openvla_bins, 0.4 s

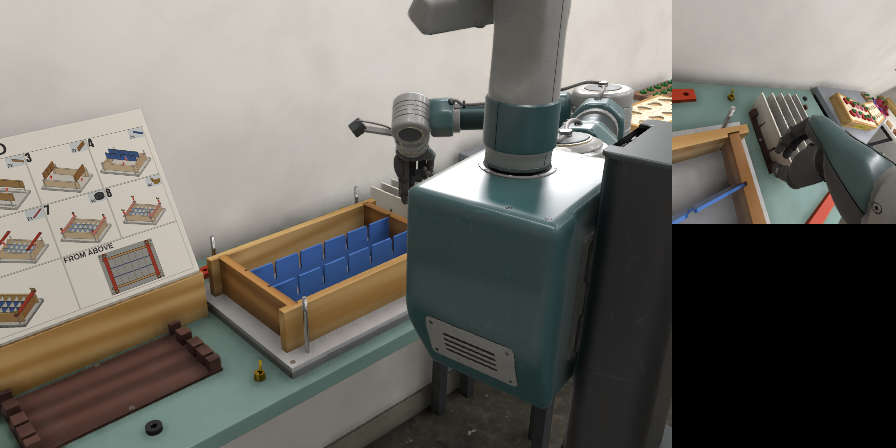R 144 -61 1412, 3 90 44, 17 -44 88, 13, tips 15 33 125, 23 60 125, 6 61 125, -10 40 66, -21 39 59. Base. Camera 660, -3 -90 -43

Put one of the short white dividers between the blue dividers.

168 103 187 128 190 159 36 128 128 128 128 128 128 128 128 128 128 128 128 128 128 128 128 128 128
